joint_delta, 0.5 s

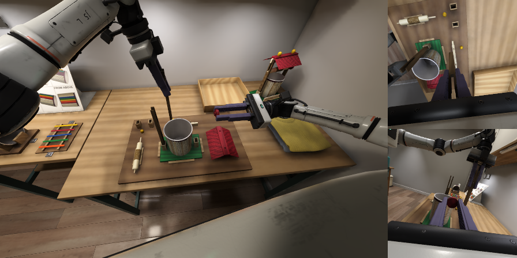R joints 41 72 -63 92 -4 63 -122, 447 -201 186, 17 99 0, 97 -17 17, 29. L joints 95 -2 -70 44 -90 99 -52, 564 -39 236, -4 -25 -97, 98 -18 0, 18. Torso joints 345. Base. Head -16 50. Camera 144 -21 509, 61 -18 -77, -28 -96 0

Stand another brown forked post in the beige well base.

R500500500501500499500471 L480471496677507476698482 B500500500 E501500
